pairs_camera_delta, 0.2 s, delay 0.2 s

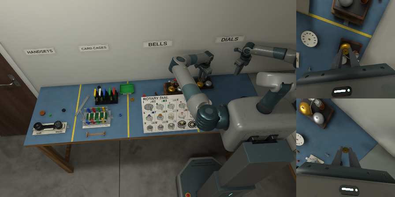R 728 -209 1670, 2 58 81, 84 -46 30, 25. L 445 -161 1722, 2 58 82, -52 -69 50, 25. Base. Camera 1421, -2 -58 -81

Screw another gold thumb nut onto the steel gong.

R: position x=+0 y=+0 z=+0 grip=-25 | L: position x=+5 y=+10 z=+15 rotation rx=+0.0 ry=-1.5 rz=-2.0 grip=-25 | base forward=+0 left=+0 turn_left=+0.0
